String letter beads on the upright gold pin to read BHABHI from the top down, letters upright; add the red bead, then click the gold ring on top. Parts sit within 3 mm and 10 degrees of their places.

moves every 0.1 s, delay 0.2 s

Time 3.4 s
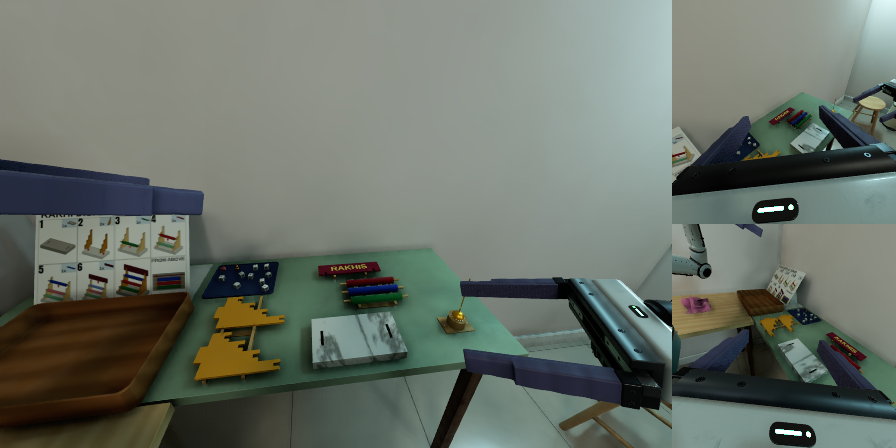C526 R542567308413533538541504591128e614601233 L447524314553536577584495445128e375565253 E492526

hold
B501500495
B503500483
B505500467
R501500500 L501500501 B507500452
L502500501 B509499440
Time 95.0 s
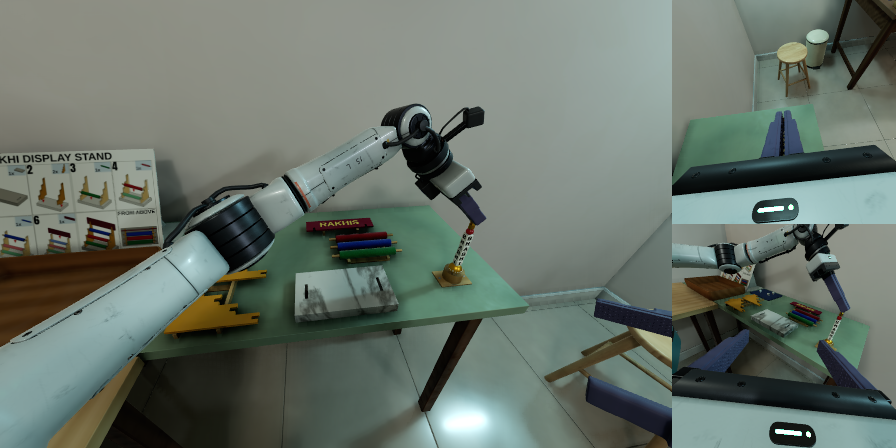C533 R569564286434533568572504569128e608598190 L572566353571569511515500401003e463545310 E514533

hold
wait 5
L499504500
L499506500500500500523
L499505500
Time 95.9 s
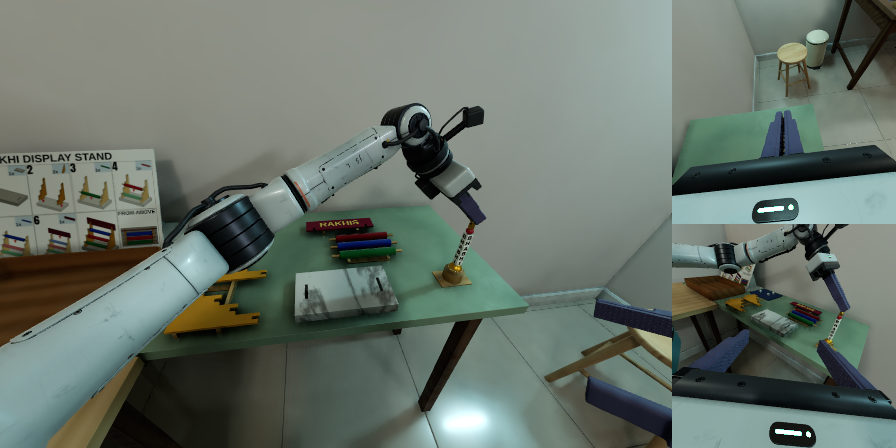C533 R569565286434533568572504569128e607598190 L572566353571569511515500401003e463545310 E514533

hold
hold
hold
hold
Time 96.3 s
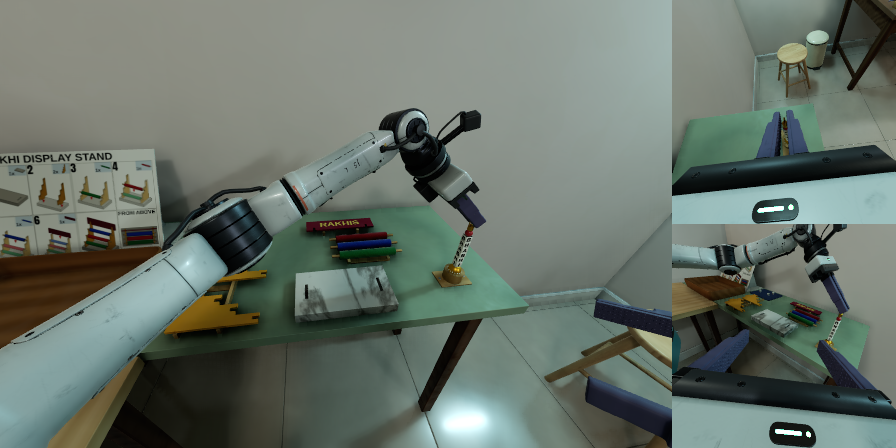C533 R569565286434533568572504569128e607598190 L571567353572569511515500401026e462546310 E514533

L499498499
L490492498
L480485497
L468483496
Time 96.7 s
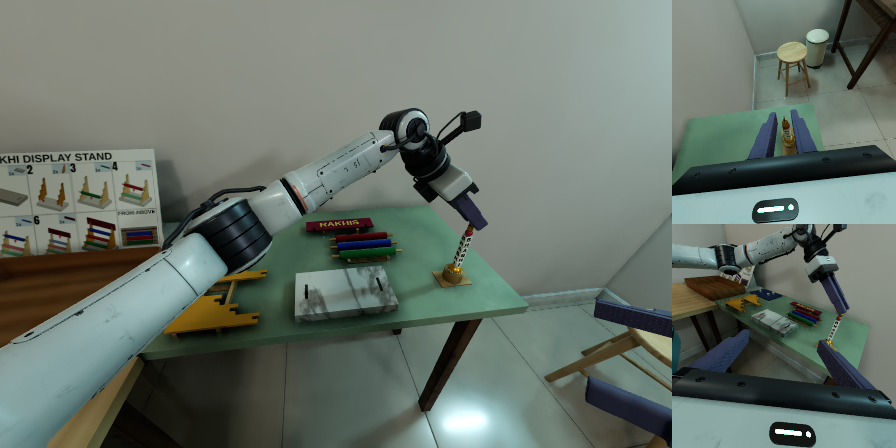C533 R569565286434533568572504569128e607598190 L570566353571569511515500401026e461546310 E514533

L460485495500500501524
L460489494
L466493494499501500500
L476497496
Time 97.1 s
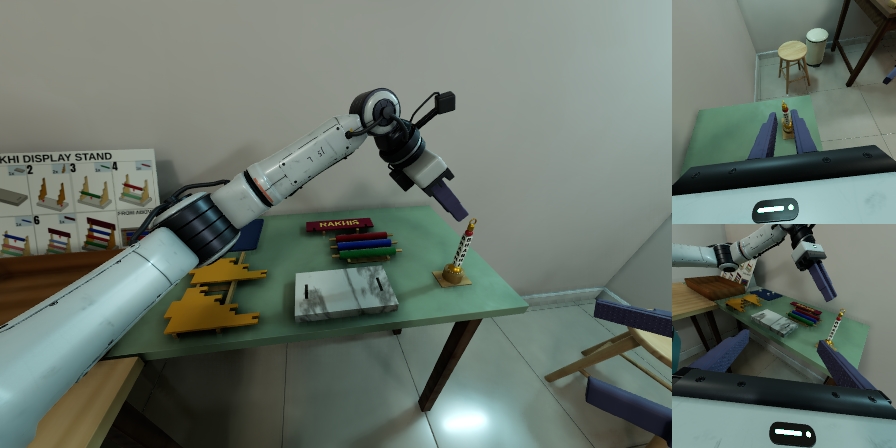C533 R569565286434533568572504569128e608598190 L554559351571569512516501401026e446546313 E514533

L485499498
L493500499e497504500
hold
hold
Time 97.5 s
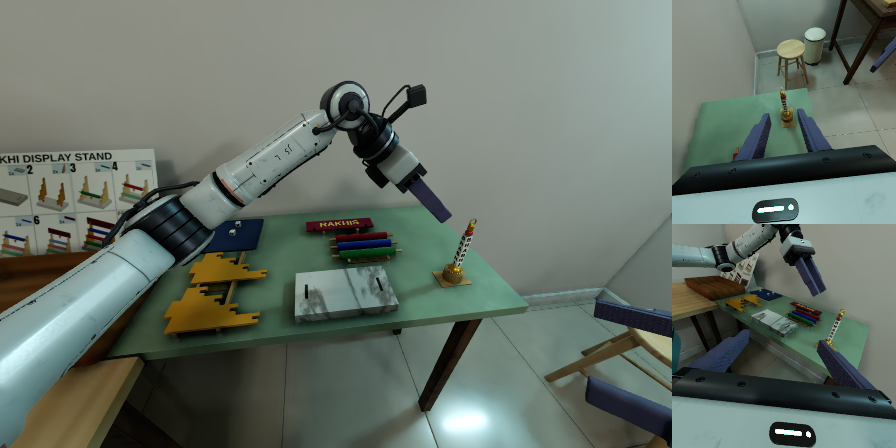C533 R569565286434533568572504569128e607598190 L547559350571569511515500401050e440548314 E514533

hold
hold
hold
hold
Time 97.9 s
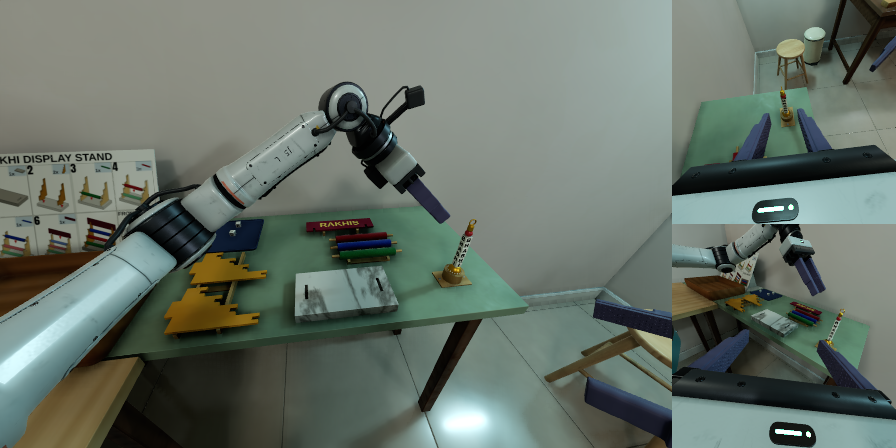C533 R569565286434533568572504569128e607598190 L547559350571569510515500401050e440549314 E514533

hold
hold
hold
hold
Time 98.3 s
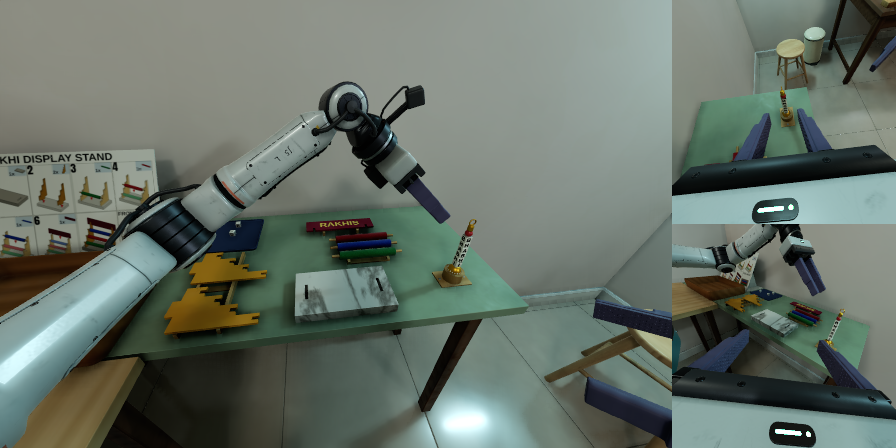C533 R569565286434533568572504569128e607598190 L547559350571569510515500401050e440549314 E514533

done
